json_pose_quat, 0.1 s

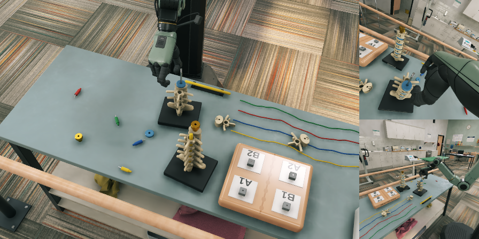R 637 98 199, 10 20 -97, 96 -27 4, 28, tips 22 23 129, 22 89 130, 8 53 87, -14 48 78. Base. Camera 1452 271 1097, -58 -10 -81, -18 98 1
{"arm": {"position": [0.637, 0.098, 0.199], "rotation": [0.052, -0.791, -0.601, -0.101], "gripper": 0.028, "thumb": [0.022, 0.023, 0.129], "index": [0.022, 0.089, 0.130], "middle": [0.008, 0.053, 0.087], "ring": [-0.014, 0.048, 0.078]}, "base": [0.000, 0.000, 0.000]}

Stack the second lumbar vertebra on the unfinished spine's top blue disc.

{"arm": {"position": [0.643, 0.082, 0.207], "rotation": [0.051, -0.832, -0.540, -0.112], "thumb": [0.022, 0.024, 0.129], "index": [0.021, 0.089, 0.130], "middle": [0.007, 0.052, 0.089], "ring": [-0.014, 0.048, 0.079]}}
